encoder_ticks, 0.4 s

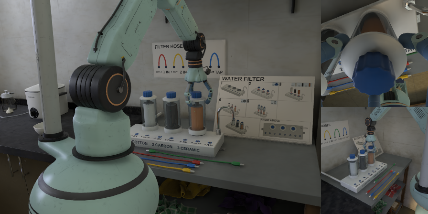R joints -12 33 94 -2 48 133, 529 113 196, 2 0 -100, -49 -87 -1, 72, tips 0 -44 146, 38 21 146, -39 22 146. Torso joints 318. Base. Camera -372 -605 495, 66 70 -27, 71 -70 -6
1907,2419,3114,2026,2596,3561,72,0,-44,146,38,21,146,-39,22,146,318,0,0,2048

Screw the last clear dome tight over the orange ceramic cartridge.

1907,2420,3115,2027,2601,3969,58,0,-13,137,1,1,130,-3,-2,130,318,0,0,2048
